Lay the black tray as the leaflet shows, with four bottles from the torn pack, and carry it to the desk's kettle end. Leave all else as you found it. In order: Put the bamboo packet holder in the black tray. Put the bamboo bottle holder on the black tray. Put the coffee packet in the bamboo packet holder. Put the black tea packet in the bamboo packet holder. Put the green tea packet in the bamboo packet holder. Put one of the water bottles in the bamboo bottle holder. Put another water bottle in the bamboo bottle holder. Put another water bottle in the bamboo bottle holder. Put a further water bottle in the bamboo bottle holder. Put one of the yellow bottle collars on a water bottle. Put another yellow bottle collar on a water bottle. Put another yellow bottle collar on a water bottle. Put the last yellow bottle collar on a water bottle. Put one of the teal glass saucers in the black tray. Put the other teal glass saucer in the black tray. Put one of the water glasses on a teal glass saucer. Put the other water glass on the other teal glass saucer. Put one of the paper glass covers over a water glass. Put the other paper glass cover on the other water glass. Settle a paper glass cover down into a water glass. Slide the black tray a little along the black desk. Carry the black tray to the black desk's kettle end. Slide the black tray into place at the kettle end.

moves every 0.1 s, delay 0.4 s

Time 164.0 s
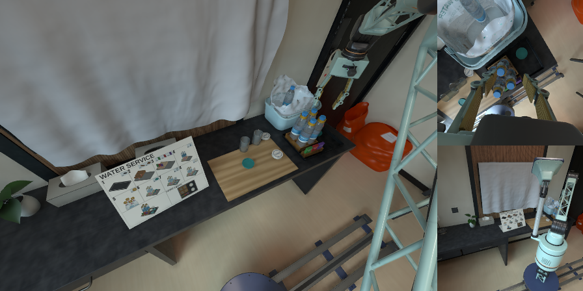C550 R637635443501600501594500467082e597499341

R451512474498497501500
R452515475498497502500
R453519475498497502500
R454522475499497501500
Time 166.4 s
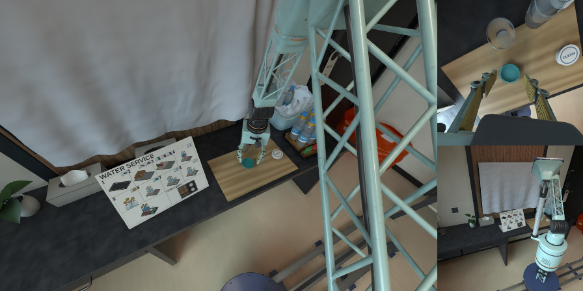C550 R542690392500600500599500488082e544497346

R500506501
R499512501
R499516501
R499514499
R499509499
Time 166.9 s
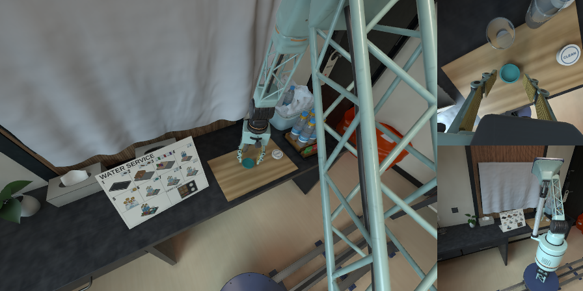C550 R542690392500600500599500488082e545497347

hold
hold
R500500500500500500483
hold
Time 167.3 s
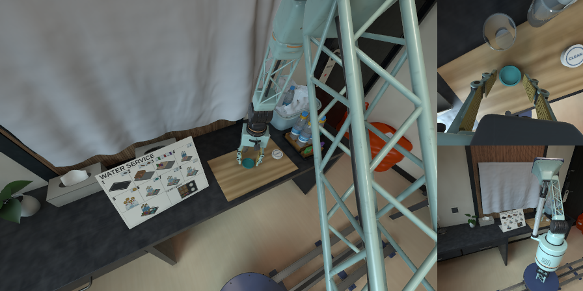C550 R541696392500600500599500487082e544502350

hold
hold
hold
hold
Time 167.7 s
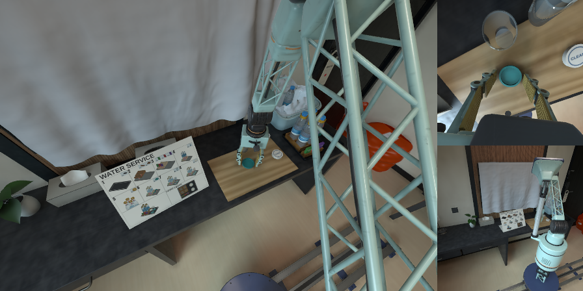C550 R541697392500600500599500487081e544502350

R500500500500500500496
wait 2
R501494501
R503486501
R511475503
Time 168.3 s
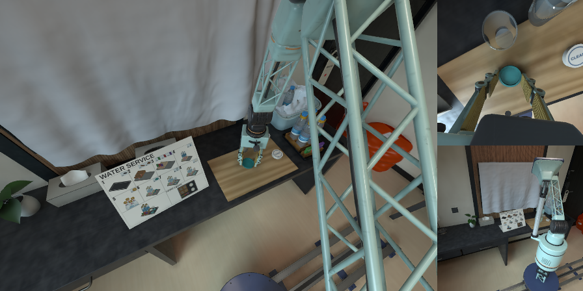C550 R541697392500600500599500487067e544502350

R520468506
R531465510499500500500
R539465513
R542465514
R542465513
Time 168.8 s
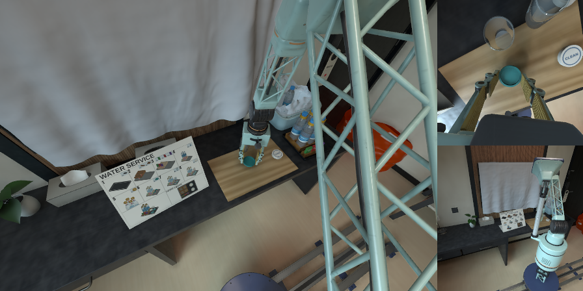C550 R544689393500600501599500488067e548495345

R542466513
R542466513
R542465514
R542465513
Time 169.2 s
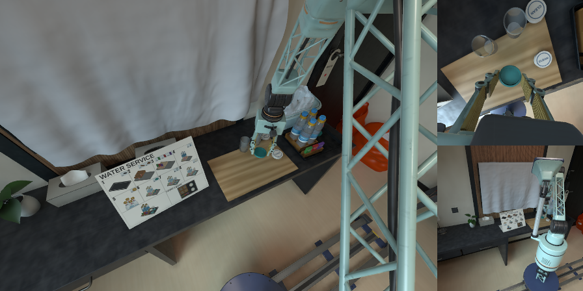C550 R560674398499600500599501488067e560487338

R543468514
R544469514
R545471515
R546474515
